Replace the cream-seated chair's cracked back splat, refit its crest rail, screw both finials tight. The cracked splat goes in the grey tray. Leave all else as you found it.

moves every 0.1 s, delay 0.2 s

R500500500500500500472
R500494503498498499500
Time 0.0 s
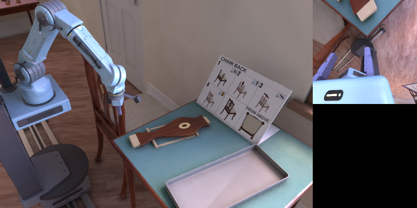C538 R460683467505600503498503400072e399585497

R500485507496495497500
R499473512493489494500
R499463516490484492500
R499455520487479491500
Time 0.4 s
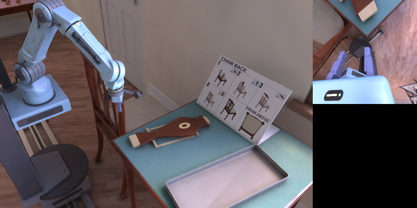C538 R460679469508600499504499400044e397582499

R499453520484476491500
R497455522484475493500
R494460527485475495500
R490470533487475497500
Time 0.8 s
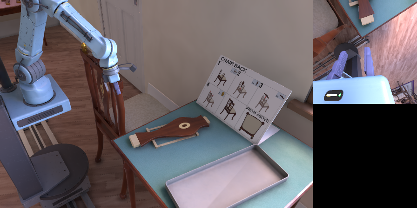C538 R459659477524596484534476409044e383571511

R485479539490475500500
R481486543492475502500
R480490545493475503500
R480492547493475503500
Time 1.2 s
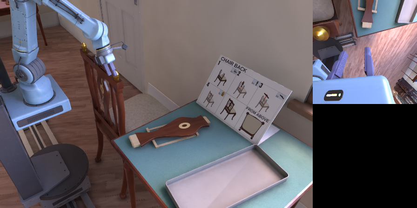C538 R453647495535591478567459438044e363563522

R481492547494475503500
R481492548494474502500
R482493547494474502500
R483494549495474503500
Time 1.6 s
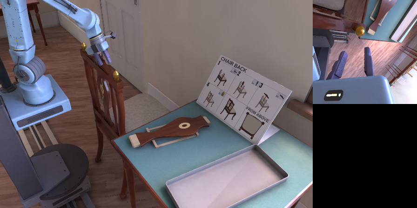C538 R444643516540590483586457473044e350561528

R483494550495473504500
R483495550496472504500
R483496551497471505500
R482496551498470504500
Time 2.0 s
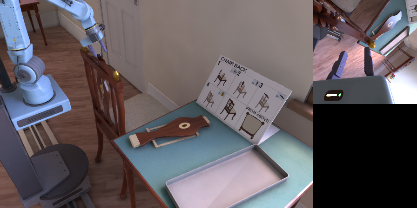C538 R436640538540591492591461514044e342561530

R482495550498470503500
R480496548498471503500
R479498548498471503500
R476502545497471505500
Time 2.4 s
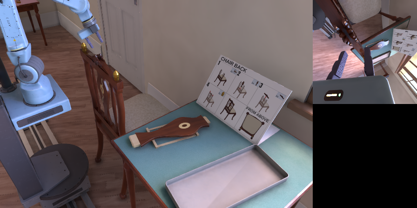C538 R428638560536593506577467554044e339561530

R472508542494471508500
R470513539491471510500
R467515536490471512500
R467514534490473512500
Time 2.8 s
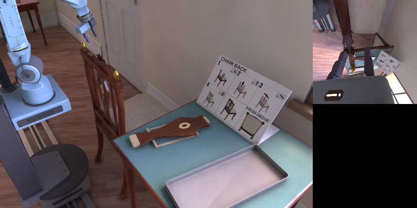C538 R416641579522597510549480585044e342561531

R468514532491476512500
R472511526494481510500
R480508518497486506500
R488504510498492503500
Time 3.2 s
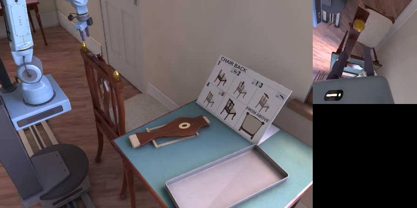C538 R403647592504600502520497598044e350561535

R495502504
R499500501
hold
hold
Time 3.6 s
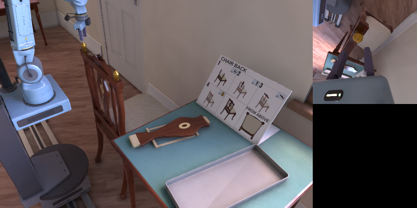C538 R398648595500600500510500599044e353562538

hold
R502503501500514500509
R504506501500529500500
R505510500500539500500
R505512498500545500500
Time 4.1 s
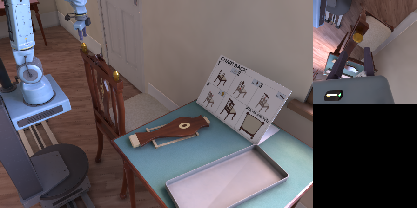C538 R399649596500600500524500597048e354562538

R505514496500548500500
R504516493500548499500e508501500
R504516491500548499500
R503517490500549500500
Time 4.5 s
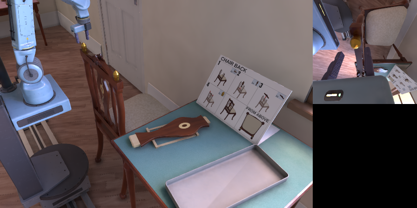C538 R401655595500600500580500560053e358563539

R501517491500550500500
R499515490500549500500
R497513489500549500500
R496510491500544499500
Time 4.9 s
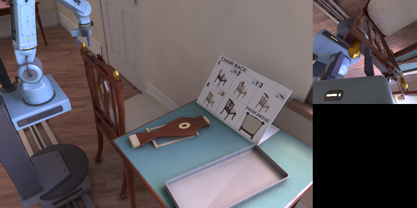C538 R402662590500600500599500489053e360563540

R496508493500538499500
R497504496500525500500
hold
R500500499
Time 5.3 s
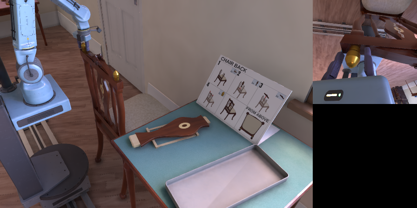C538 R401667587500600500575500434053e359563540

R500500499500500500500
R500500500
R500500501500500500460
R497500503500500500460
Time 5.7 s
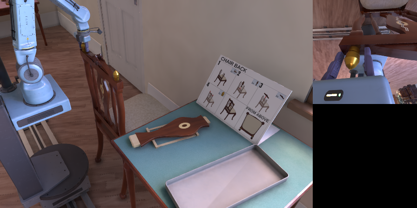C538 R401667586500600500572500431053e359563540

R493500506499500500460
R493500506499500500460
R498501503500499500468
R500501502501489500500
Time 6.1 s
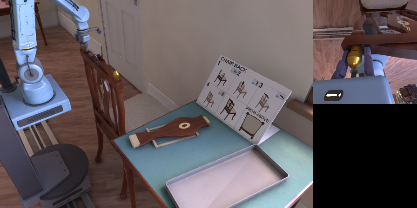C538 R399667588500600500572500431029e358563541

R502501503500476500500
R502501504500463501500
R502501506500453501500
R501501507500449501500
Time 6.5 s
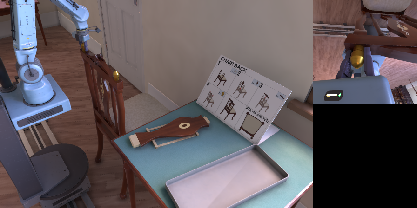C538 R399667589500600500587500450028e359563541

R500501507501447501500
R499501507500446501500
R497501507500445501500
R496501506500446502500e508502498
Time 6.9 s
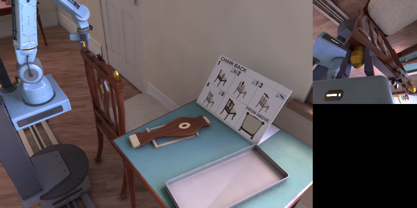C538 R399667592501600500597499525028e361564542

R495501505500446502500e508501497
R494501504500446501500e505501498
R494501502500446501500
R494500501500447501500
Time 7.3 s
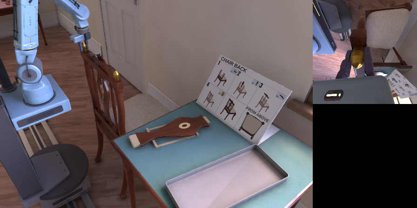C538 R398667594500600500548499588028e363564541

R494500500500448501500
R494500499500448500500
R495500498500448500500
R495500497500448500500
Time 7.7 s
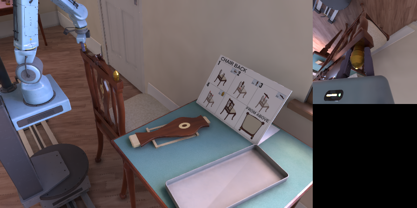C538 R395666595500600500471500596028e363564539

R496500496500450501500
R497500495500451501500e502500493
R498500495500450501500
R499500495500451501500
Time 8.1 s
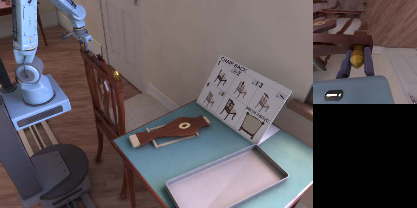C538 R393666593500600500417500556028e362563538

R500500495501451501500
R501501495501451501500
R502501495500451501500
R503501495500450501500e510501492
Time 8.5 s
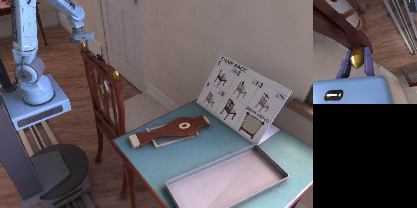C538 R392666591501600500401501484028e362563535

R504501496500450502500e514502490
R505501497499448502500e517504489
R506501498499445501500e522506487
R506501499499443501500
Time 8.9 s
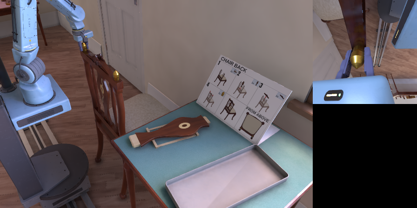C538 R394666588501600501447501415028e366564531

R506501501499444502500
R506501502499443502500
R506501504500443501500
R504501505500450501500
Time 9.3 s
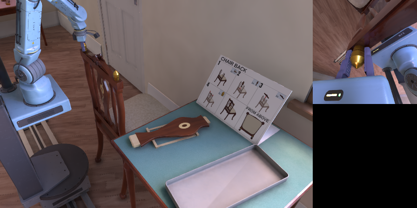C538 R397666588500600500529500404028e378568524

R503501505500459501500e541521486
R502501504500473501500e536520487
Re519511494
R500501501501498501500
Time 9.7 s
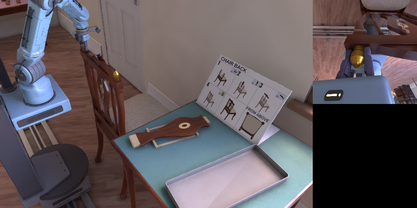C538 R399666589500600500583499444028e393575519

hold
R500501501500500500516
R501501500
R503500498
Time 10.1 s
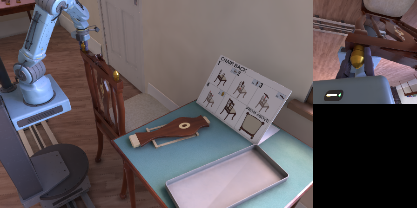C538 R399666589500600500586500449028e394576518

R503500496500510501500
R500500496500524500500
R495500496500538500500
R492500495500550500500
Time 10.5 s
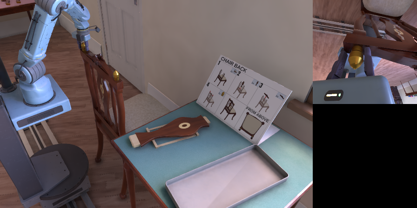C538 R400666588500600500583500444044e394576518

R491500495500556499500
R490500497500557499500
R491500500500558499500
R491500502500558500500
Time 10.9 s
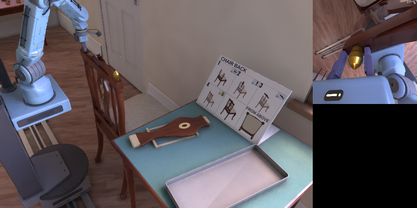C538 R397666586500600500517500401044e377567523

R491500504500556500500
R493500505500554499500
R494500507499552499500
R495500507499550499500
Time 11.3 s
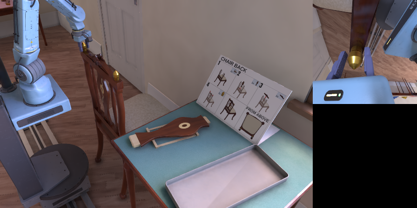C538 R393666587500600500437500423044e365564531

R498500507500548500500
R499500508500548500500
R500500508500548499500
R502500508500548499500
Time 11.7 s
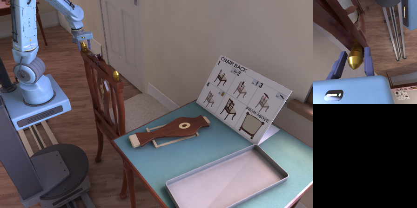C538 R391666590500600500401500487044e363563535

R503500508500548499500
R504500507499548500500
R505500506499548500500
R507500505500549500500
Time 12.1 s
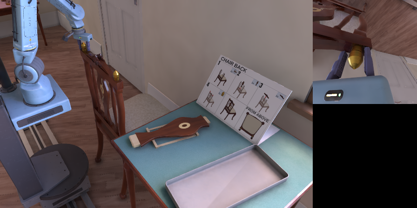C538 R392666594500600500418500557044e363564538

R508500504500551500500
R508500502500552499500e505501503
R508501501500553499500e504501502
R509501499500554500500
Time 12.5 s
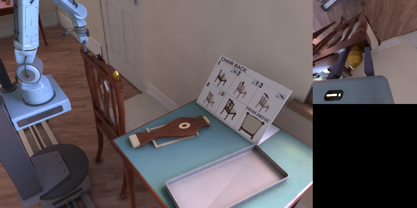C538 R395666596500600500480500598044e365564540

R509500497500555500500
R508500495499554500500
R506500494499554499500
R505500493500555499500
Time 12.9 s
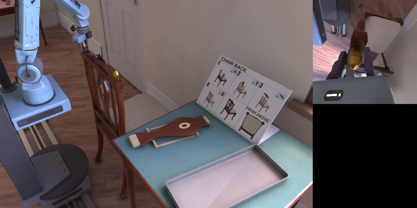C538 R399667595500600500550500587044e365564541

R503500491500554499500
R502500491500553500500
R500500492500551500500
R497500493500543499500
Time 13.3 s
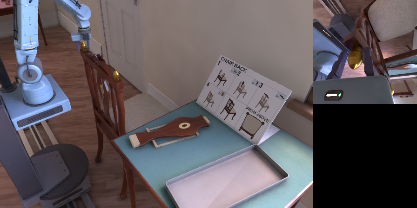C538 R401667592500600500599500512044e362564542

R496500495500533499500
R497500498500517500500
hold
hold
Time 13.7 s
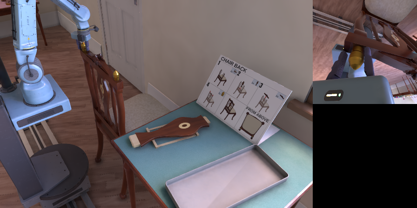C538 R400667589500600500591500458044e360563541

R500499500500499500460
R499499501500500500460
R499499501500500500460
R499500500500497500467
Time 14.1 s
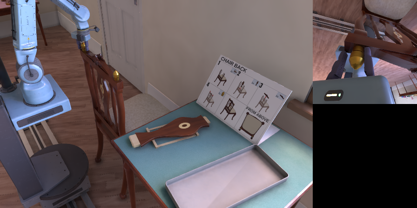C538 R400666589500600500589500455039e359563541

R501500501500485500500
R501500503500472500500
R501500505500459500500
R500500506500452501500
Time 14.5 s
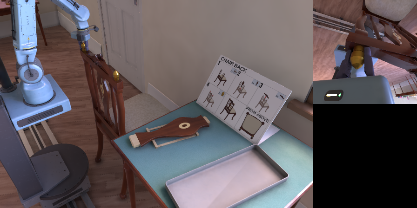C538 R399666590500600500595500469028e360563541

R499500506500449501500e508501498
R498500505500448501500
R497500505500447501500
R496500504500447501500
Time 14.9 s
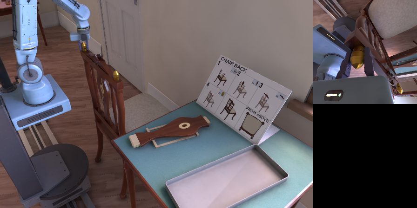C538 R399666593501600500592499540028e362564541

R496500503500447501500
R495500502500447501500
R495500501500447501500
R495500500500448501500
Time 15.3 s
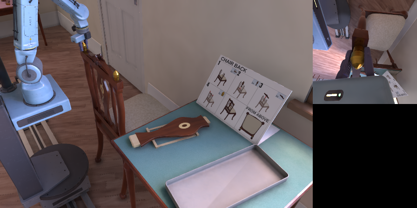C538 R397666594501600500535499594028e363564540

R495500498500448501500
R496500497500449500500e502500494
R496500496500449500500
R497500496500450500500
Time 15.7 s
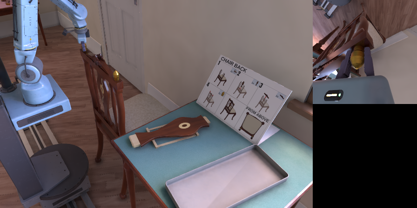C538 R395666594500600500467500594028e363564540

R498500495500450501500
R499500495500451501500
R500500494500451501500
R501500494500450501500
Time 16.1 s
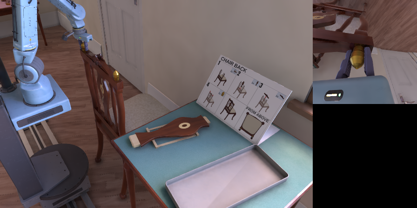C538 R393666592500600500407500537028e362563537

R502500494500450501500
R503500495500450501500e506501492
R504500495500450502500e509501490
R505500495500449502500e511502490
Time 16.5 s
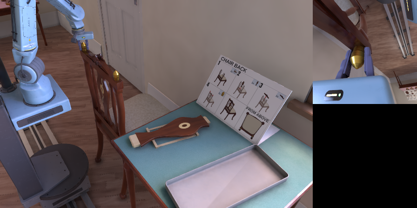C538 R393666590501600500407501464028e362563534

R506500496500446501500e516503489
R506500497500444501500
R507500499500443502500
R507500500500443501500
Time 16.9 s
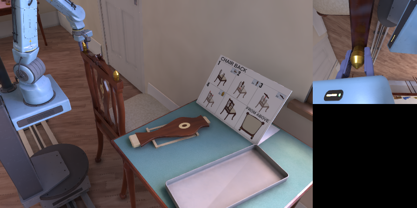C538 R395666588501600500461501408028e368564529

R507500501500443501500
R506500503500443501500
R505500503500449501500
R503500503500460501500e530515488
